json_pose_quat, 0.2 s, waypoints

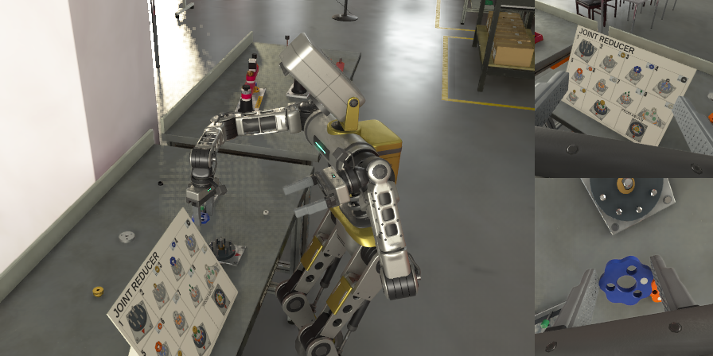R 469 -61 921, 1 0 -100, 74 67 0, 55. L 341 358 1210, 95 -11 -29, -14 -98 -10, 110. Base. Camera 791 1441 1951, -29 -82 -50, -95 32 2
{"right": {"position": [0.469, -0.061, 0.921], "rotation": [0.002, 0.407, 0.913, 0.001], "gripper": 0.055}, "left": {"position": [0.341, 0.358, 1.210], "rotation": [0.001, 0.798, -0.088, 0.596], "gripper": 0.110}, "base": [0.000, 0.000, 0.000]}

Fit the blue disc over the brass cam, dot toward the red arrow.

{"right": {"position": [0.463, -0.066, 0.919], "rotation": [0.002, 0.330, 0.944, 0.001], "gripper": 0.049}}
